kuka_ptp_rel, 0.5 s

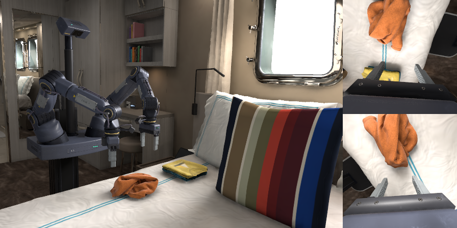R joints -7 57 15 67 -35 68 -33, 586 -72 153, 0 0 -100, 91 -40 0, 68. L joints 2 44 14 80 -33 64 -59, 549 171 174, -1 0 -100, -100 -10 1, 83. Torso joints 424. Base. Camera 1556 -658 548, -71 69 -15, 70 72 3

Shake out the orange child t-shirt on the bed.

R: PTP_REL {A1 0.96, A2 5.27, A3 -1.04, A4 -2.88, A5 -0.95, A6 -2.90, A7 -1.25}
L: PTP_REL {A1 -0.75, A2 7.38, A3 -1.37, A4 -2.44, A5 -1.98, A6 -5.04, A7 1.26}
